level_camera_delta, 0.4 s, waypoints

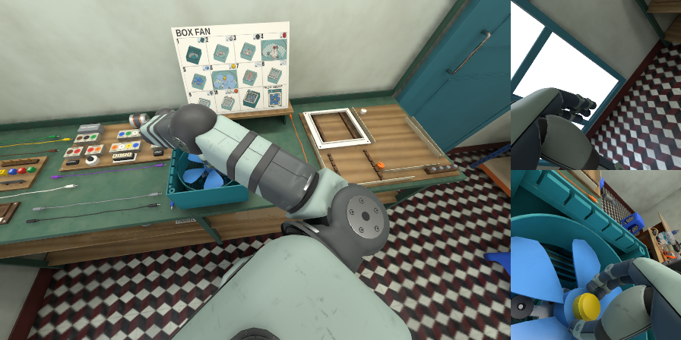R -169 538 379, 0 100 0, 90 0 -43, 36, tips 12 15 104, 20 64 105, 5 63 105, -8 34 55. L -491 469 -403, 0 100 0, 100 0 6, 81, tips 13 10 103, 18 -89 104, 3 -89 105, -11 -90 102. Base. Head -43 57. Camera 638, 0 84 54, 100 0 0

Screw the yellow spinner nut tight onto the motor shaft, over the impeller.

R500500499501407500499t499500500m500500500r500500501 L500500500500500501500 B500500500
